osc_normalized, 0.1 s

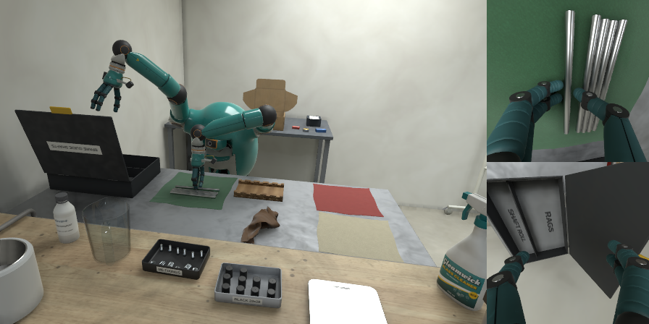R 590 -344 360, 25 -25 -93, 97 1 26, 120, tips 0 -69 145, 12 68 147, -12 68 146. L 511 -1 21, 17 0 -99, 98 2 17, 15, tips 0 17 145, 12 -15 146, -12 -16 146. Base. Camera 1723 395 621, -92 -15 -36, -17 99 3

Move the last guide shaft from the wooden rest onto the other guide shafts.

[0.000, 0.000, 0.000, 0.000, 0.000, 0.000, -0.91, 0.000, 0.000, 0.000, 0.000, 0.000, 0.000, 0.000, 0.000, 0.000, -0.003, -0.002, 0.006, 0.003, -0.095, -0.007, 0.74, 0.000, 0.000, 0.000, 0.000, 0.000, 0.000, 0.000, 0.000, 0.000, 0.000, 0.000, 0.000]
